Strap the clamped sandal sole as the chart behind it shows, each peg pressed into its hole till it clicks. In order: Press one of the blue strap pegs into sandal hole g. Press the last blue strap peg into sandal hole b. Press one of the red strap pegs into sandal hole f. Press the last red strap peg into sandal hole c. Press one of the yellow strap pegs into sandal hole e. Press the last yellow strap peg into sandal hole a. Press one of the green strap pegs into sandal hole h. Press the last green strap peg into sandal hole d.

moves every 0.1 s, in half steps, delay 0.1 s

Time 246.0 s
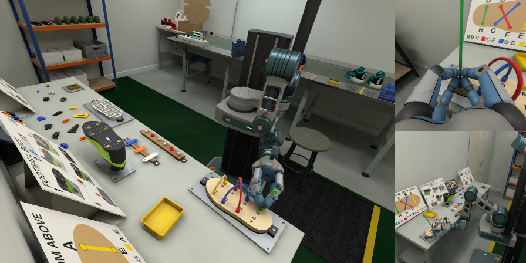C534 R563634355472530409439568542009t500486657i515500657m500514657r486500657e577546430

R500498503r502500499
Rm500497498
hold
Ri497500499m500497499
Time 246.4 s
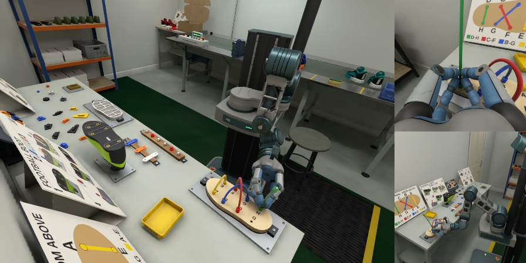C534 R563634355472531409439567542009t500486657i514500657m500515657r485500657e577545429

hold
hold
hold
hold
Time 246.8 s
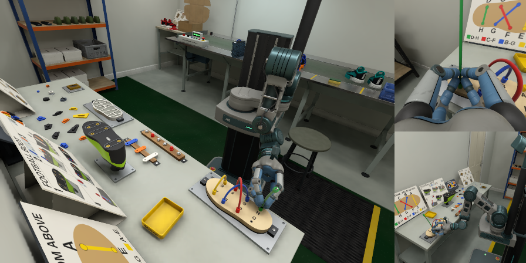C534 R563634355472531409439567542009t500486657i514500657m500515657r485500657e577545429

hold
Rm500497499r502500499
Rt500499500i500500499m500500499r500500499
Rt500495500i504500500m500504500r496500500
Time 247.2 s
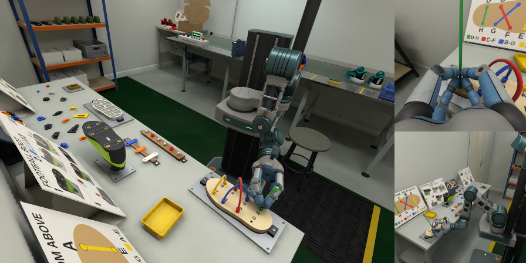C534 R563634355472531409439567542009t500486657i514500657m500515658r485500657e577545429

Rt500493500i507500500m500506500r494500500
R500500506t500492501i507500501m500507501r493500501
Rt500493501i507500501m500506500r494500501
Rt500497501i503500501m500502500r498500501
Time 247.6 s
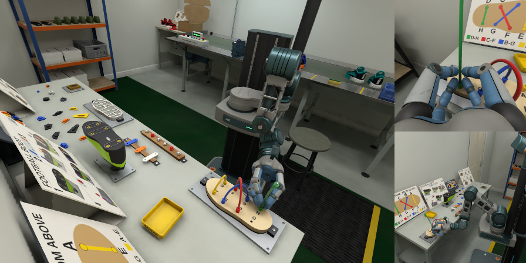C534 R562633355472531409439567542020t500480657i519500657m500520657r480500657e577545429

R502496510507500498500t500500501i501500500
R505488518513500498500t500501500r501500500
R507480522517500497500i499500500e494436465
R512478522520496496500e527422479
